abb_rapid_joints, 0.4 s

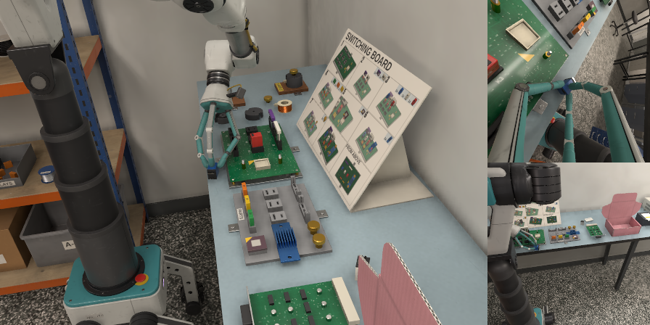R joints 78 2 -130 73 -90 93 62, 368 -124 18, -20 -68 -71, -93 -10 36, 14, tips 0 -17 199, 5 3 198, -14 9 199. Torso joints 487. Base. Camera 388 -1090 616, 5 84 -53, 99 -12 -9
MoveAbsJ [78.0,1.9,-130.4,73.4,-89.8,92.9,61.7], vmax, fine, tool0;
g_MoveTo 14.2;
Set_thumb [0.0,-17.2,198.6];
Set_index [5.4,3.3,198.2];
Set_middle [-14.3,9.1,199.0];
Set_torso [487.3];
Set_base [0.0,0.0,0.0];

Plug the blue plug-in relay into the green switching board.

MoveAbsJ [79.6,2.8,-129.8,75.8,-89.2,93.5,62.4], vmax, fine, tool0;
g_MoveTo 0.3;
Set_thumb [0.0,-9.6,196.1];
Set_index [-4.8,-2.3,193.9];
Set_middle [-3.7,2.1,195.2];
Set_base [0.0,-0.1,0.0];
